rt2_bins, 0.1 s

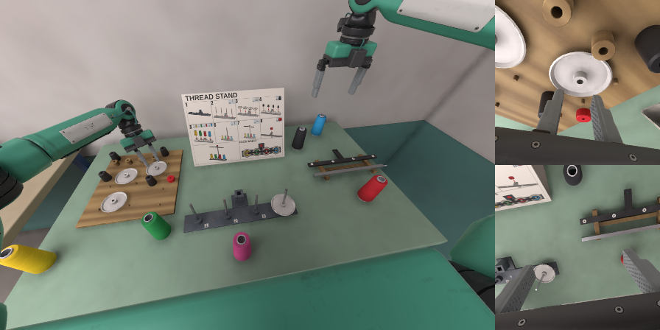R 585 -351 1102, 0 0 -100, 0 -100 0, 110. L 663 301 822, -36 -23 -90, 51 -86 1, 34. Base. Camera 134 -13 1321, 66 -11 -74, -16 -99 0

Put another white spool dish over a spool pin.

0 128 128 128 128 128 128 0 128 128 124 128 128 128 177 128 128 128
